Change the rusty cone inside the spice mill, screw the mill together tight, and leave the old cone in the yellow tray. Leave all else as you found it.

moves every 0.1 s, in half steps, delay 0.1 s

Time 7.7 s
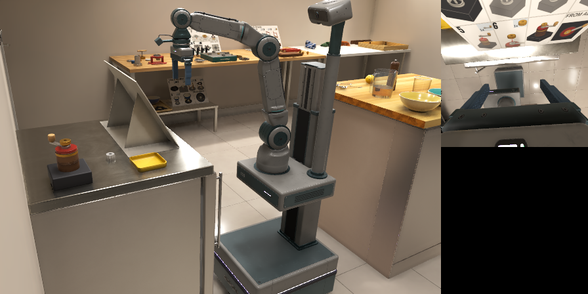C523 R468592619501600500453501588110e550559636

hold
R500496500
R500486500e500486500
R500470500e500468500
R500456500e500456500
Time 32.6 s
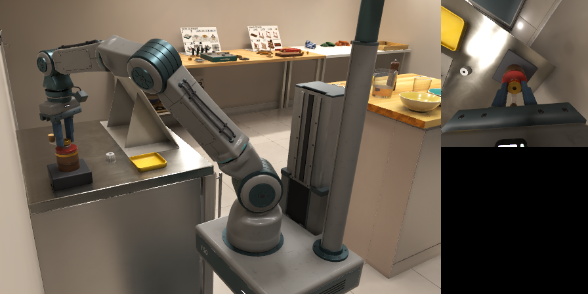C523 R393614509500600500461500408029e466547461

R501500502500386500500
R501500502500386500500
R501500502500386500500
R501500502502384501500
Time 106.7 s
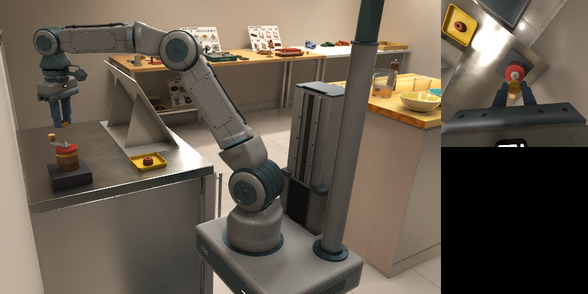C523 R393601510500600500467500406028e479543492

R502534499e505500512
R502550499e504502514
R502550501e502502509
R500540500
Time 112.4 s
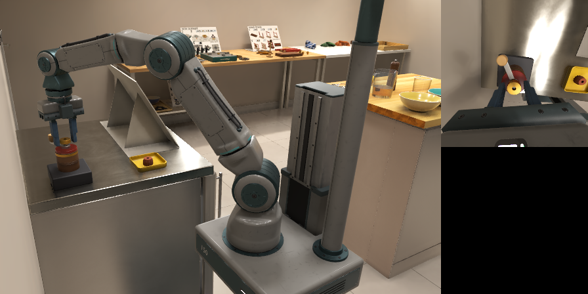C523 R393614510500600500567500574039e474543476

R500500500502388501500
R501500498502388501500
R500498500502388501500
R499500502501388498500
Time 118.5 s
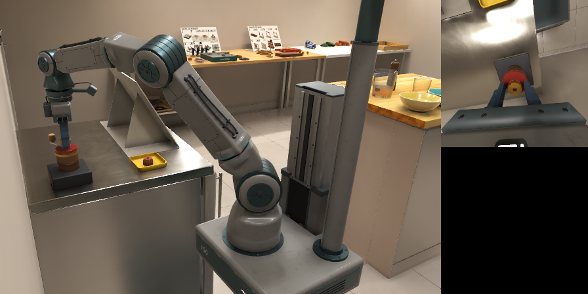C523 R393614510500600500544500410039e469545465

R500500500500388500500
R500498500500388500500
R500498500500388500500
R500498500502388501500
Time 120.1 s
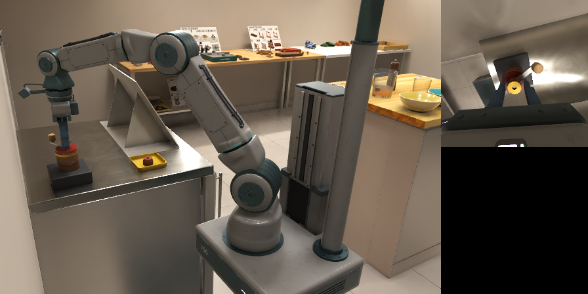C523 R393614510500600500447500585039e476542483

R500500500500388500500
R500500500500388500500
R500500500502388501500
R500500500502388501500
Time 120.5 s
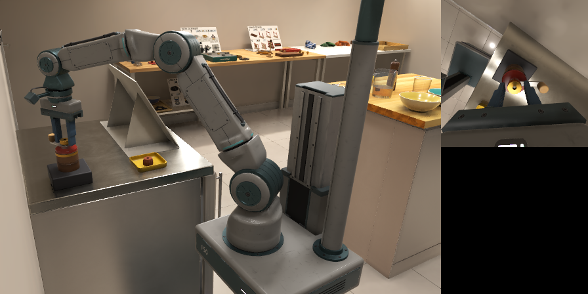C523 R393614510500600500405500532039e477542486

R500498500502388499500
R500498500501386498500
R500500500500394500500
R500502500500432500500
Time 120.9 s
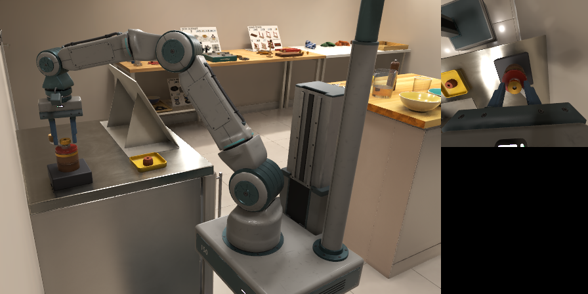C523 R393614510500600500415500447039e478543490

R500500500500472500500
hold
R500500500500500500461
hold
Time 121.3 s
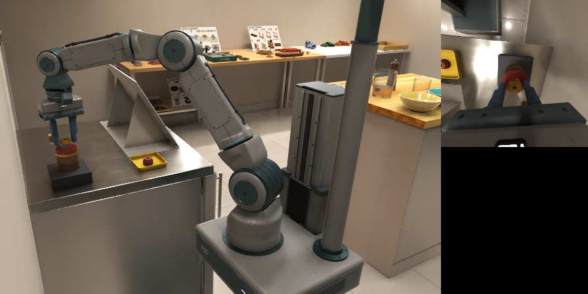C523 R393614510500600500423500437029e478543491

hold
hold
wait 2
R502500501500548500500
R502500501500594500500
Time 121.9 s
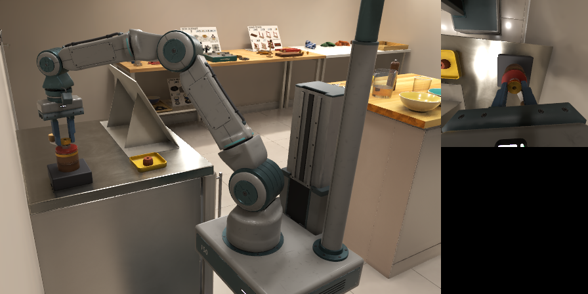C523 R393614510500600500421500438029e478543491

R502502501500618500500
R502502499499618502500
R502502501499618502500
R502502501498618501500
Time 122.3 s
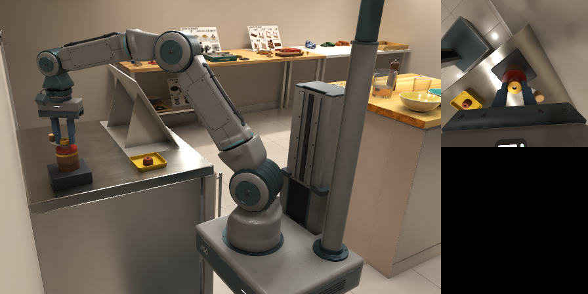C523 R393614510500600500401500514029e477542487

R502502501498620501500
R500502500500620500500
R500502500500618500500
R500502500500618500500
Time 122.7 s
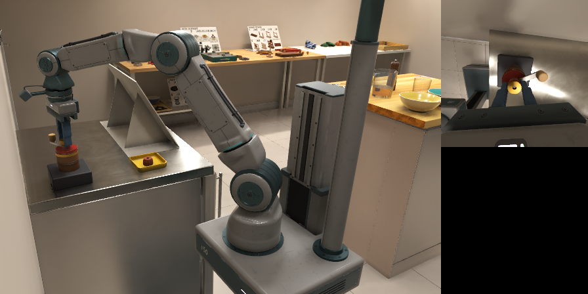C523 R393614510500600500444500583029e476542483

R500502500498618499500
R500502500498620501500e495502488
R500502500499620502500
R499502502499618502500
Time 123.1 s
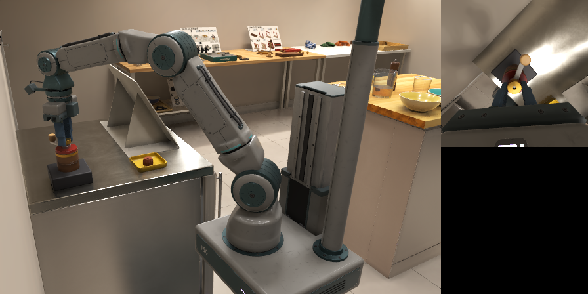C523 R393614510500600500524500597029e475542479

R501502502498618499500
R501502502498618501500
R501502502499620502500
R501502502499620502500
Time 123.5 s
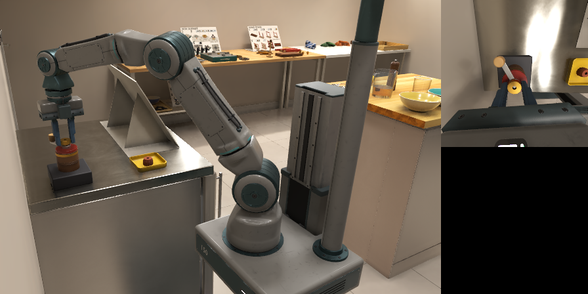C523 R393614509500600500592500539029e473543474

R501502502500618500500
R501502502500618500500
R501502502499618502500
R503502503499620502500
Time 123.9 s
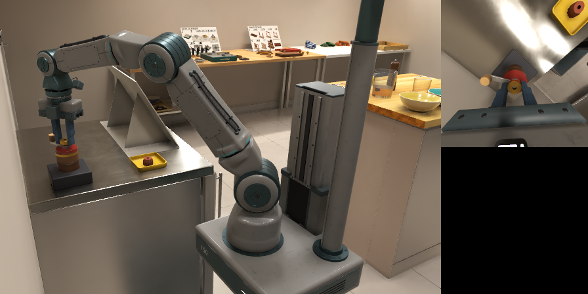C523 R393614509500600500595500468029e471544471

R503502503500620500500
R503502503500620500500
R503502503500618500500
R503502503500610500500
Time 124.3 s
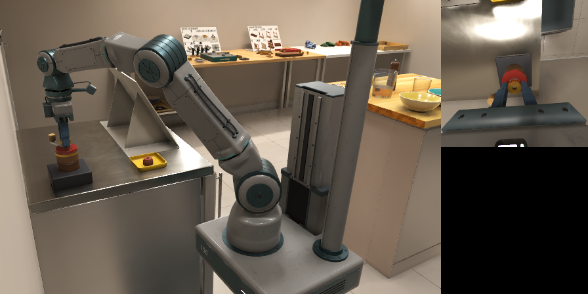C523 R392614509500600500530500405029e469545465

R503502503500572500500
R504502501500530500500
hold
hold
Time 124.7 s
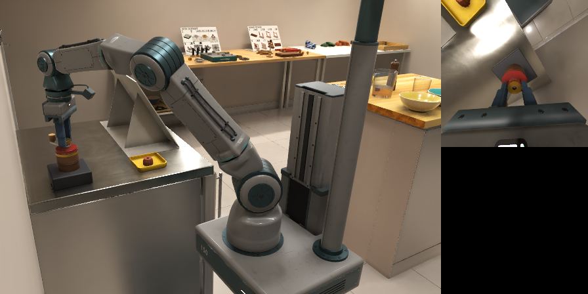C523 R392614509499600500498500400029e468546463

R504502501499500498510
hold
hold
hold
hold
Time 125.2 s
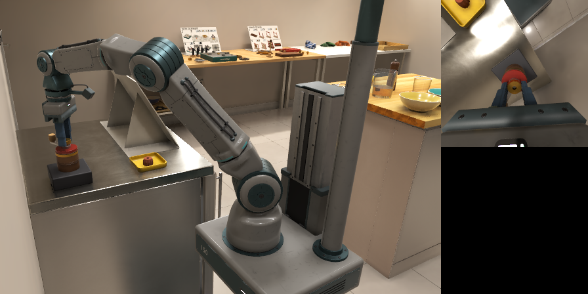C523 R392614509500600500497500400029e467546463

hold
R499500502500492500500
R500500500500456500500
R500500500500414500500
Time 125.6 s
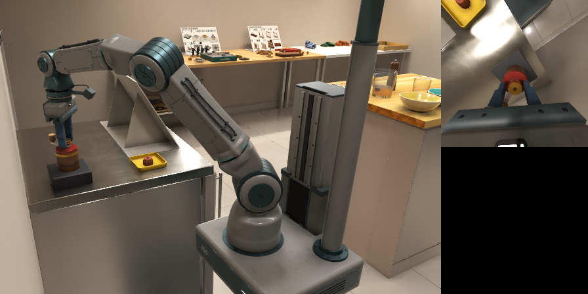C523 R393614510500600500502500400039e468546464

R500500500500392500500
R500498500500388500500
R500498500500388500500
R500500500500388500500
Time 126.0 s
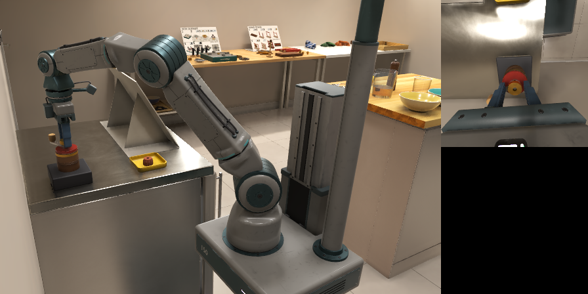C523 R393614510500600500569500428039e470544468

R500500500500388500500
R500500500500388500500
R500498500502388501500
R500500500502388501500
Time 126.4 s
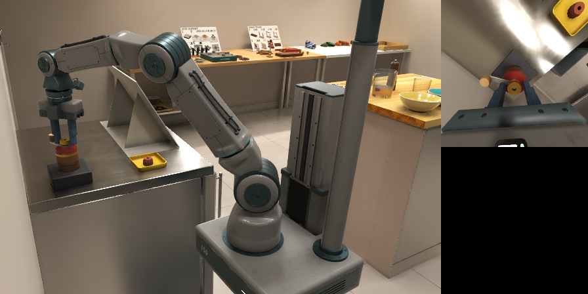C523 R393614510500600500599500488039e471543471

R501500498500388500500
R500500500501388498500
R500498500501388498500
R500498500500388500500e511496526
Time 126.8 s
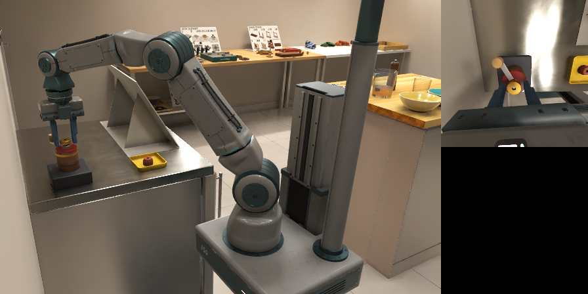C523 R393615510500600500572500569039e473543476

R500500500500388500500
R502500501500388500500
R501500498502388501500
R500500500502388501500
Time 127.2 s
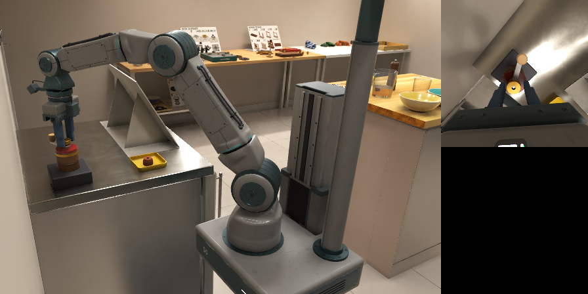C523 R393614510500600500511500599039e475542479

R500500500502388499500
R498500499501388498500
R498500499501388498500
R501500502500388500500
